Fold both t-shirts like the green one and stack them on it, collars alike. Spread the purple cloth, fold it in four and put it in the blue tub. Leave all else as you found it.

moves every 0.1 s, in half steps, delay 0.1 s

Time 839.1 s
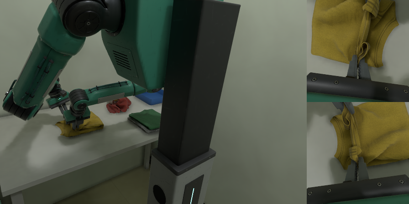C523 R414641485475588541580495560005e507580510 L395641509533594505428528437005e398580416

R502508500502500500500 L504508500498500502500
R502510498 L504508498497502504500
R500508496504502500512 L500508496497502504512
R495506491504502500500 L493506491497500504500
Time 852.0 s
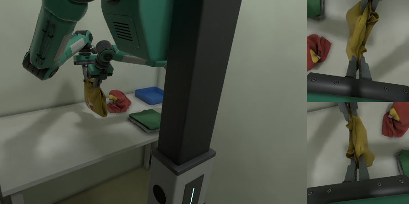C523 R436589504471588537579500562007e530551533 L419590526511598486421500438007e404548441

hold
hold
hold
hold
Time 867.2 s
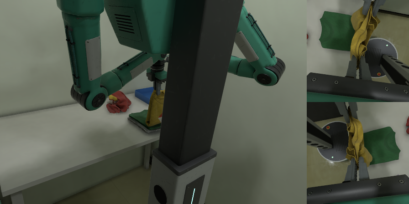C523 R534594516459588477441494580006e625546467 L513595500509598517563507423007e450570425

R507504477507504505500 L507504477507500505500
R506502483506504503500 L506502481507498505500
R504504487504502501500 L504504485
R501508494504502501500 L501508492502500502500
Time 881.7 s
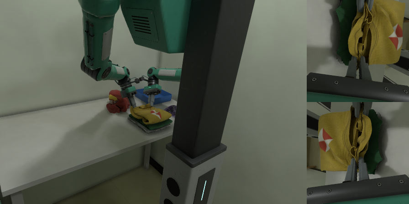C523 R506633551496578438428541556006e573567520 L484633533541587473548454426007e448554461

R501508496498498498500 L501506494
R501510494 L501508492
R501508494 L501508494
R503508494 L501510494500500502500
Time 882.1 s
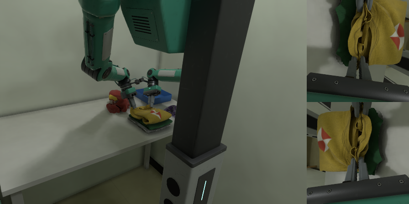C523 R506635550497578437428542555006e572567520 L484635533541587473548454426007e448554461

R503508496500500500510 L503508494500500502506
R498506500502500500508 L498504498502500502500
R495502507504502501514 L493500505504500503518
R489500511507504505500 L487498512509498505500
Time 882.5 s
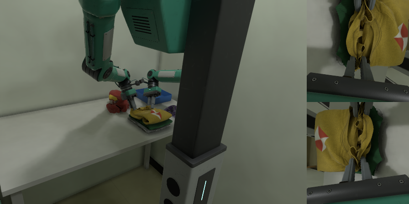C523 R506636551496578438428541556014e572567520 L484637533540588474549456425026e449554461

R486500516509506507515 L484498514511498507503
R484500520511508509500 L482498516511498511500
R483500522513508508500 L480498519513498510500
R483498524513508508500 L480500521513496510500
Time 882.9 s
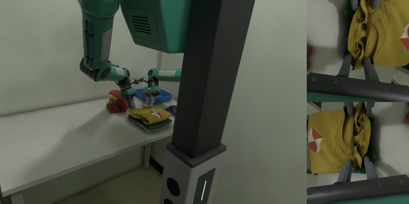C523 R504637555489582443429533562029e572567520 L481637536535592481553464423029e447555460

R483498524513508510500 L478500521513496510500
R483498522511508509500 L478496521513498510500
R483498522511508509500 L478494521513498508500
R481496523511506509500 L478494521511498509500
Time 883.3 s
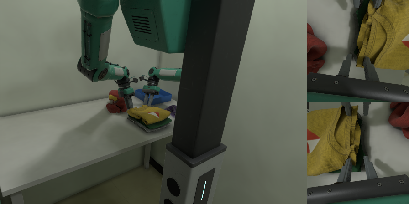C523 R500637560480585451431523568029e573567519 L476637541528596491556476421029e445555459

R483494522511506507500 L478494519511498509500
R484492520509506507500 L482494518511498507500
R488492518509506507500 L486492514509498507500
R492488513509506507500 L487488510509498507500
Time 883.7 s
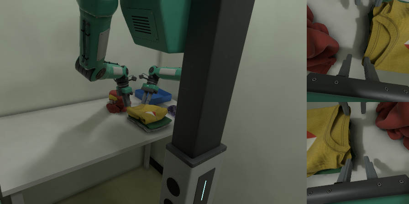C523 R496636566473587459433513573029e572567519 L472636546522598499559486421029e443554459

R496484513509506505503 L486484504511498507503
R498480512509506505500 L486480502509498507500
R499476510509504505503 L486476502509498507500e477498493
R501474508507504505500 L488472501509498505500
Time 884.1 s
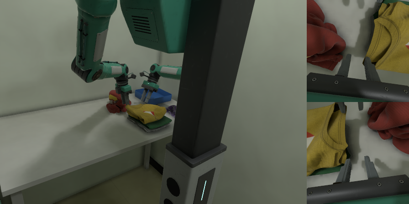C523 R495632569468588466436506576034e575568518 L469632548517598506561495421032e439555456

R503474508505504505500e505502493 L487474496507498505503
R503476506505504505500 L493478495504498503500
R502482502 L495482495504500503500
R502490500 L498488496502500502500
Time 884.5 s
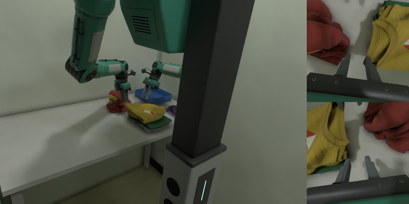C523 R496627571464588470438501578034e577568516 L467627548513599511562500421035e435555454

hold
hold
hold
hold
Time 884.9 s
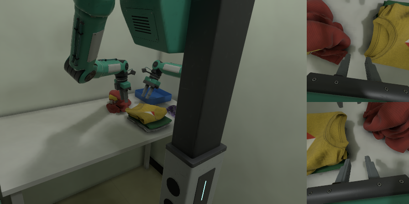C523 R496627571464588470438501578034e577568517 L467627548513599511562500421035e435555454

hold
hold
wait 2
R504494487504500498503
R509490475505500495508
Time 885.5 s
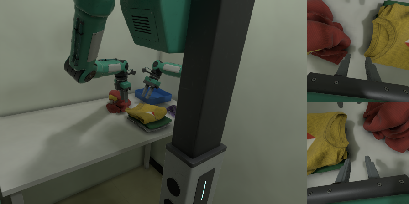C523 R496627571464588470438501578035e577568517 L467627548513599511562500421035e435555454

R515486462509500491500
R518484451511500489504
R521482445511500489500 L500498496
R523484443511500489504
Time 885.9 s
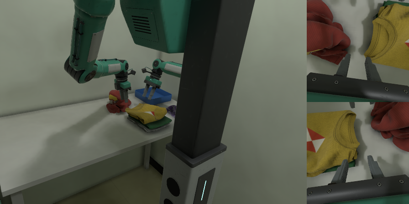C523 R500624561471593477438500578046e585569509 L467627547513599511562500421035e435555453

R525488440509500489500
R525492439509500489500e527504460
R525494439509500489500e525504459
R524498435509500489503e527502460
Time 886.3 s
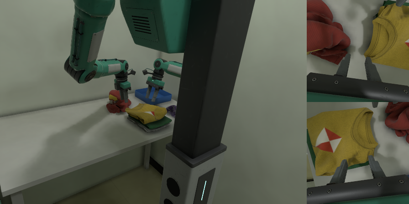C523 R505622550478596483438499579050e591570503 L467627547513599510562500421035e435555453

R526500432507500489500e529498460
R526500432507500491500e529498460
R526500432507500491500e527496460
R526502434507500491500e527496460
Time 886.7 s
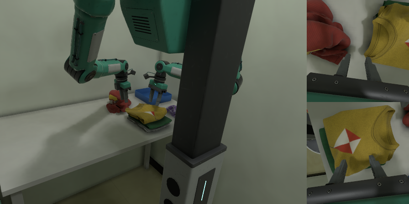C523 R511622536485598489438499579053e598569494 L467627547513599511562500421035e435555454

R525502439507500491500e524494463
R523504445505500491503e522494467
R520510453503500494500e517494472
R518518466503500496500
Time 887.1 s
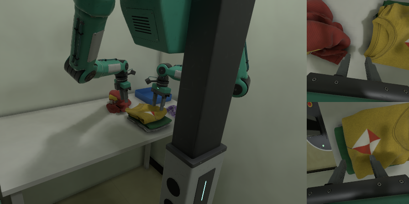C523 R516623523491599493438500579056e604568485 L467627547513599511562500421035e435555454

R513524476
R508526483502498498500
R505516491
R501504496
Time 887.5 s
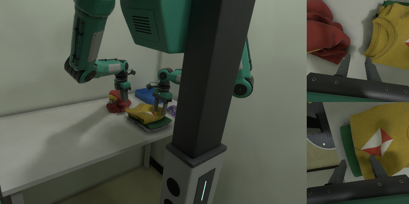C523 R519629519493600495438500578056e607567481 L467627547513599511562500421035e435555454

hold
hold
R500504498
R498510498
R498514498
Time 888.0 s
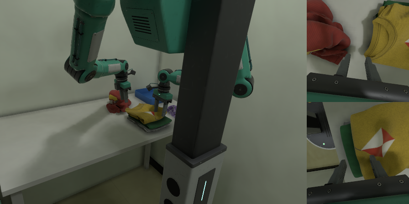C523 R519630519493600495438500578056e607567481 L467627547513599511562500421035e435555454

R498516500
R498520500500502500500
R498522500
R496522500
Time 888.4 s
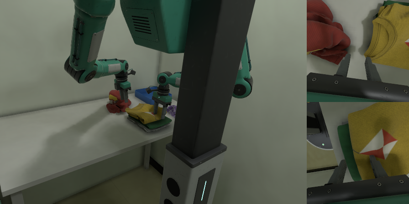C523 R518634520493600495439500579056e606567481 L467627547513599511562500421035e435555454

R496520500
R498514500
R500510498500500500489
R498506500
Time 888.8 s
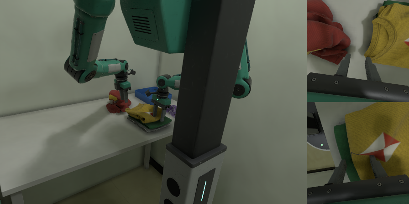C523 R518638520493600495439499579046e605568482 L467627547513599511562500421035e435555454

R496506500498500498489
R498504500
R498504500498500498490
R498506500
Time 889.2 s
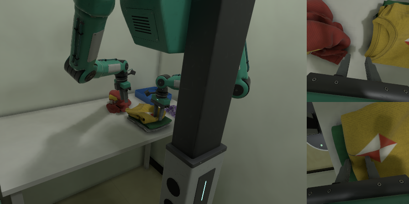C523 R517638521493600495439499579027e604568482 L467627547513599511562500421035e435555454

R498504500500500498490
R496504502
R498504500498500500497
R498504500498500500492
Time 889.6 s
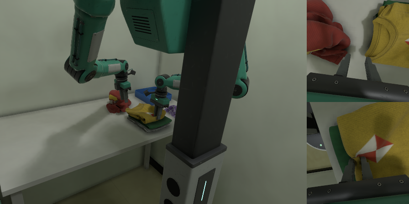C523 R516638522493600495439500579014e603569483 L467627547513599511562500421035e435555454

R500504498500500500493e492504497
R500504498e493504495
Re494502499
hold
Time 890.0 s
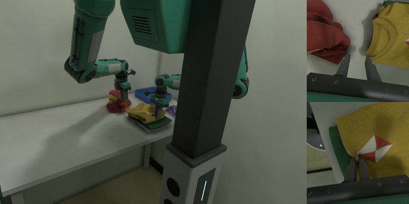C523 R516638522493600495439500579007e602569483 L467627547513599511562500421035e435555454

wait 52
R500500498
R500494498498498500500
R500488498
R500482500
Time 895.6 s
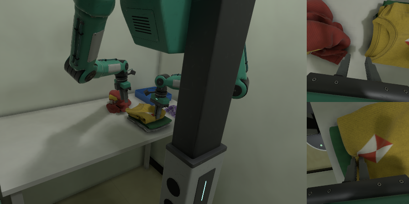C523 R516637522493600494438500579007e602569483 L467627547513599511562500421035e435555454

R502484498
R503488496502500500500
R505494493
R509496491504500503500
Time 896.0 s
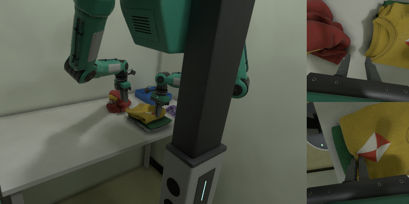C523 R516635522493600494438500579006e603569483 L467627547513599511562500421035e435555454

R511498489507500505500
R514498486509500507500
R516498486509502507500
R516498484509502507500
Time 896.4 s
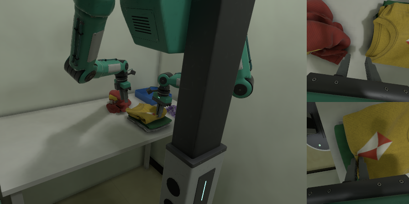C523 R518634521490599499438495578006e608567480 L467627547513599511562500421035e435555454

R512498486509500505500
R509496489507500505500
R505498493
hold
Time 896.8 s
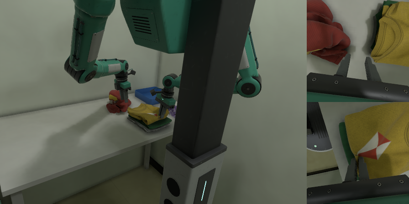C523 R521634518485599504439487578006e613564476 L467627547513599511562500421035e435555454

hold
hold
hold
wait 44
R500500496500500498500
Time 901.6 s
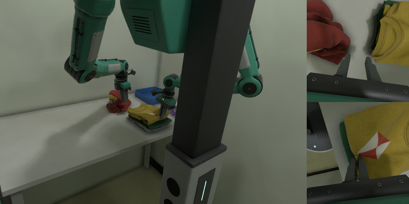C523 R522634518485599505439487578006e614564476 L467627547513599511562500421035e435555454

R500502496
R500504496498500496500
R501504496498500496504
R503500494498500498500
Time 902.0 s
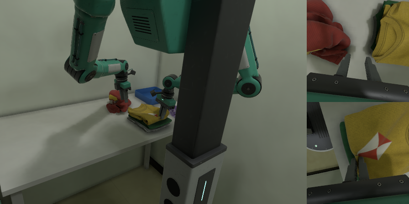C523 R522635518487599503439489579006e613564476 L467627547513599511562500421035e435555454

R505496491498500498513
R507496489498500498500
R506498487498500498510
R508498487498500498500
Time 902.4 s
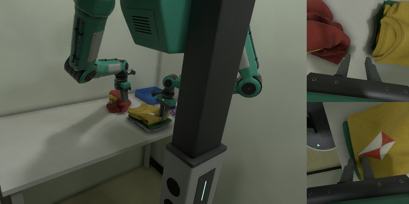C523 R523635516488599502439491579030e613564476 L467627547513599511562500421035e435555454

R508498487498500496510e499500492
R509498489498500496500
R507496489498500498500
R503490492498500498500
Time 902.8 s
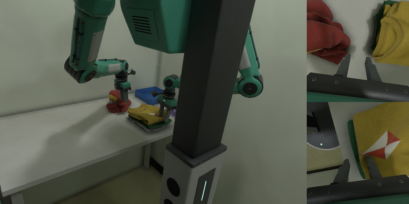C523 R525635514490599500439494579040e614563475 L467627547513599511562500421035e435555454

R501484496498500498500
R500476498498500498500
R500470496498498498500
R501470496496498497500
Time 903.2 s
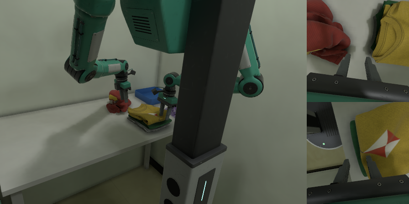C523 R525631513491600498439496579040e614563475 L467627547513599511562500421035e435555454

R501470496
R501474496498500498500
R501480496498500498500
R500490498
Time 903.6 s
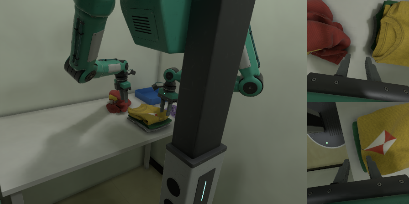C523 R526625513493600495438499578040e615563477 L467627547513599511562500421035e435555454

hold
hold
hold
R491488511500502500500 L496492497500494500500
R481476527498504502500e477512513 L491482495500488500503
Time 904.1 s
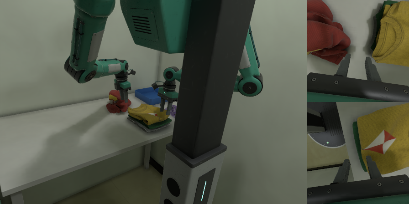C523 R525624513493600495438500579040e614564478 L467627547513599511562500422035e435555453

R471464544497508504500 L485474492500482500500
R464458555495510505500 L479470491500476500500
R459452563495510507500 L479468491500472500500
R456452570497512506500 L479466493500470500500
